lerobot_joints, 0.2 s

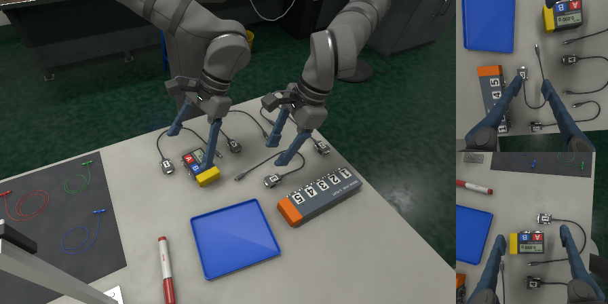R joints 99 -11 -122 69 121 -97 160, 576 36 87, 24 -38 -89, -79 -61 4, 120. L joints 76 46 -81 85 -119 92 -70, 603 249 92, 5 -22 -97, -98 -18 -1, 44. Camera 981 93 568, -63 6 -78, 7 100 2
{"right_j1.pos": 98.7, "right_j2.pos": -10.8, "right_j3.pos": -122.4, "right_j4.pos": 68.8, "right_j5.pos": 121.0, "right_j6.pos": -96.5, "right_j7.pos": 159.5, "right_grip.pos": 97, "left_j1.pos": 75.9, "left_j2.pos": 46.2, "left_j3.pos": -81.1, "left_j4.pos": 84.7, "left_j5.pos": -118.9, "left_j6.pos": 92.5, "left_j7.pos": -70.2, "left_grip.pos": 36}

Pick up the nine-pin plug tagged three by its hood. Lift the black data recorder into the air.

{"right_j1.pos": 94.7, "right_j2.pos": -17.8, "right_j3.pos": -124.7, "right_j4.pos": 58.2, "right_j5.pos": 122.7, "right_j6.pos": -99.5, "right_j7.pos": 165.5, "right_grip.pos": 97, "left_j1.pos": 72.4, "left_j2.pos": 43.5, "left_j3.pos": -78.9, "left_j4.pos": 79.8, "left_j5.pos": -120.5, "left_j6.pos": 88.2, "left_j7.pos": -58.7, "left_grip.pos": 36}
